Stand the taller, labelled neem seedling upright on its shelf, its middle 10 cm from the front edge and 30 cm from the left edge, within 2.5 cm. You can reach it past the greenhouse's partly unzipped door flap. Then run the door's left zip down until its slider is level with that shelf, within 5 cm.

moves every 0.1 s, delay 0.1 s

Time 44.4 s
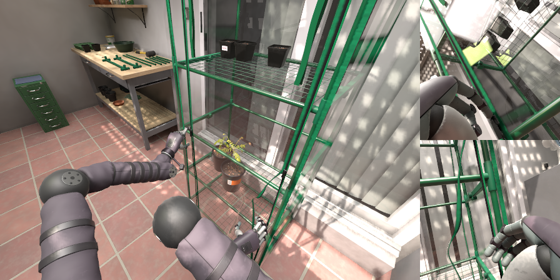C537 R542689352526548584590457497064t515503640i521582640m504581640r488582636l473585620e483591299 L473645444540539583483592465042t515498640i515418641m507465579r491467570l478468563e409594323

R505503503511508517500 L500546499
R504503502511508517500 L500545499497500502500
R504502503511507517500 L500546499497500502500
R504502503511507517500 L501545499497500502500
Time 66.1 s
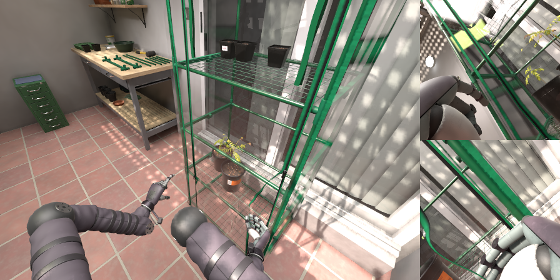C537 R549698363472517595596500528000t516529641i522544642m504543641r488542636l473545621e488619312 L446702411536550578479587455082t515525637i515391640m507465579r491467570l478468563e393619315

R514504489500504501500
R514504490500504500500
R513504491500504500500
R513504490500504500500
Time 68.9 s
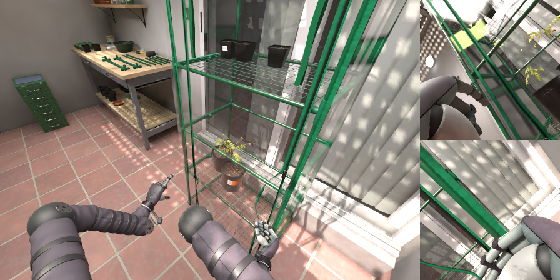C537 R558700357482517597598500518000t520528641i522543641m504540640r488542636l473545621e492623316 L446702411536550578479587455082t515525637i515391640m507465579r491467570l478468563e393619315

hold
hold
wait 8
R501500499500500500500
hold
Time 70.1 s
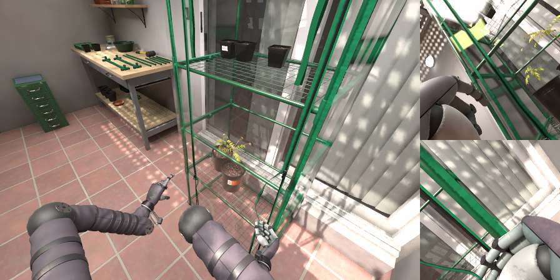C537 R558700357482517597598500518000t520528641i522543641m504540640r488542636l473545621e492623316 L446702411536550578479587455082t515525637i515391640m507465579r491467570l478468563e393619315

R501500499
hold
hold
hold
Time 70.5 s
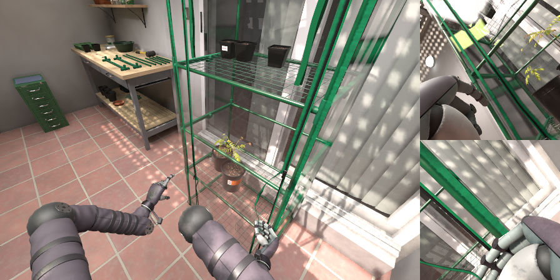C537 R558700358482517597598500518000t520529641i522543641m504540640r488542636l473545621e492623316 L446702411536550578479587455082t515525637i515391640m507465579r491467570l478468563e393619315

Rt496511497i499499498m500504500r499505500l499504500
Rt496501498i499510499m500513500r499513501l500509500
Rt495495499i500517501m500517501r499518501l500518500
Rt498490500i499516499m500514500r501513500
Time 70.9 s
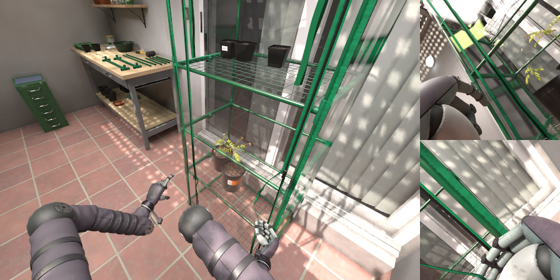C537 R558700358482517597598500518000t517532640i521547641m504545640r487548636l472549621e492623316 L446702411536550578479587455082t515525637i515391640m507465579r491467570l478468563e393619315

Rt499493500i500509499m500512501r501507499
Ri500504499m500514502l500503500 L501499499
Ri500503501m500514503
Ri500503501m500515504
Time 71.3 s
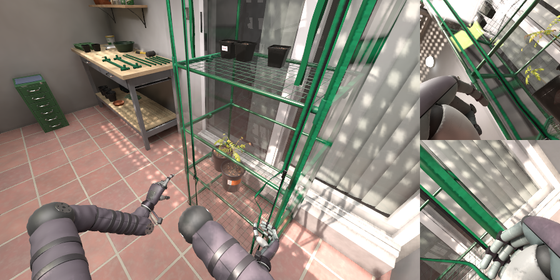C537 R558701357482517597598501518019t515523639i521560640m504553637r488561636l473564621e492623316 L446702411536550579479587455082t515525637i515391640m507465579r491467570l478468563e393619315

Ri500503501m500515505
Ri500501501m500515505 L501499500
R503499499501500500500i500499500m500515505
R504500496500501500500t500493501i500505500m500522504r500507500l500507500
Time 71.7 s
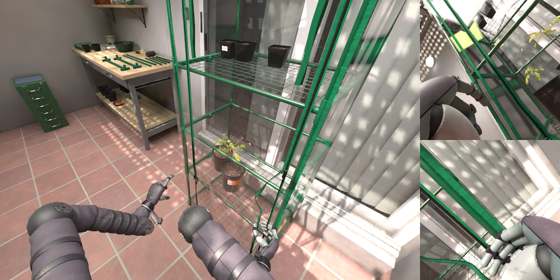C537 R558701357483517597598501518022t515523639i521563641m504558639r488562636l473564621e492623316 L446702411536550579479587455082t515525637i515391640m507465579r491467570l478468563e393619315

R502499493500503500500t500492500i500507499m500525503r500508500l500508500
R500498491500504500500t500493500m499524502r500507500
R496496489501506500500i500503500
R493495486500508499500t500494500i500506500m500514500r500506500l500506500
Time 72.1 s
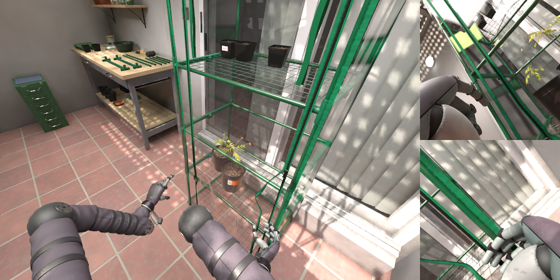C537 R558701355485518597599501515042t515515639i521569640m504576641r487569636l473572621e492622316 L446702411536550578479587455082t515525637i515391640m507465579r491467570l478468563e393619315

R490492484499510500500t500490500i500510500m500515498r500510500l500510500
R486489485497512500500i500508500m500506499r500508500
R483485487495515500500m500492499
R480482490493517501500m500487500
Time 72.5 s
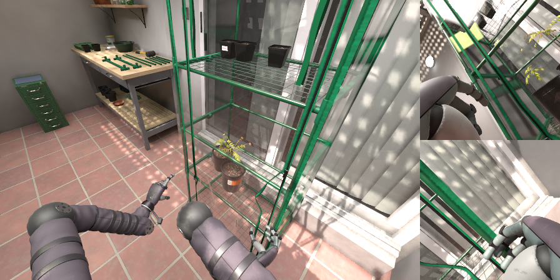C537 R556699350496519598600501504064t515506640i521578640m504593640r487579636l472581621e491616315 L446702411536550579479587455082t515525637i515391640m507465579r491467570l478468563e393619315

R478481492492517501500m500490500
R480482493492516502500
R484486495493512501500m500498500
R489489496495509501500
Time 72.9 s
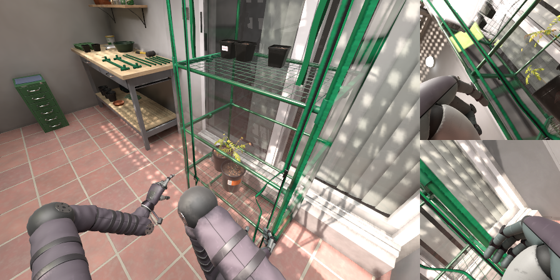C537 R551693347514527595599501485059t515505639i521578640m504580640r487579636l472582621e495597314 L446702411536550579479587455082t515525637i515391640m507465579r491467570l478468563e393619315

hold
hold
hold
hold
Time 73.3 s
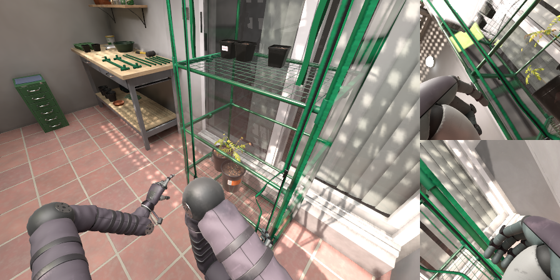C537 R548691346521531593597501477059t515505639i521578640m504579640r487579636l472582621e498590314 L446702411536550579479587455082t515525637i515391640m507465579r491467570l478468563e393619315

R500497503
R501494506501500500500
R501488513502501499500
R502483519502501499500
R502477525503501499500
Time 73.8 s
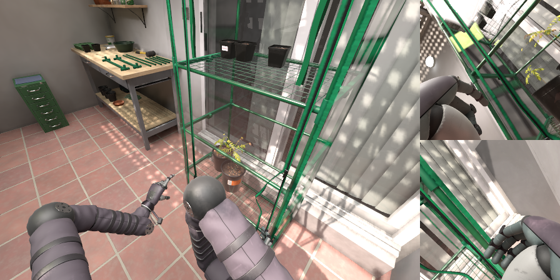C537 R548690348522530593597500477059t515505639i521578640m504579640r487579636l472582621e499589314 L446702411536550578479587455082t515525637i515391640m507465579r491467570l478468563e393619315

R502474529503501500500
R502472531504502500500
R502472532504502499500
R503474532504501499500
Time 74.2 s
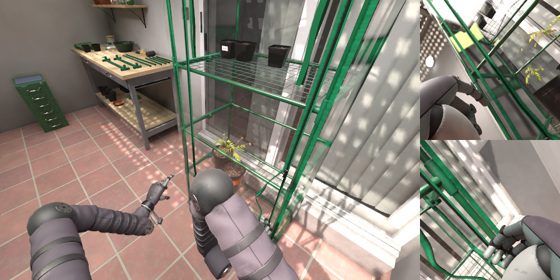C537 R549682357523527593597501476059t515505639i521578640m504579640r487579636l472582621e503581313 L446702411536550579479587455082t515525637i515391640m507465579r491467570l478468563e393619315

R503478531503500499500
R504482529503499499500
R504486528503498499500t500504500i500495500m500495500r500495500l500495500
R504489524503497499500
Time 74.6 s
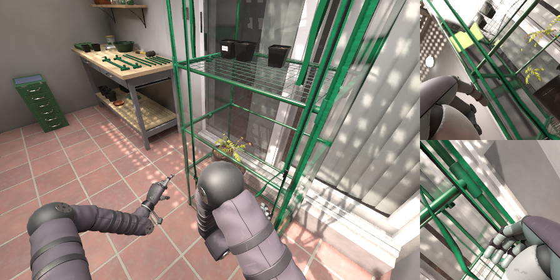C537 R549674367524524594597500475059t515505639i521578640m504579640r487579636l472582621e508576312 L446702411536550578479587455082t515525637i515391640m507465579r491467570l478468563e393619315

R504491521503495500500t500504500i500495500m500495500r500495500l500495500
R504493516503493500500i500495500m500495500r500495500l500495500
R504495511503491500500t500502500i500495500m500495500r500495500l500495500
R504498507503490500500t500502500i500495500m500495500r500495500l500495500
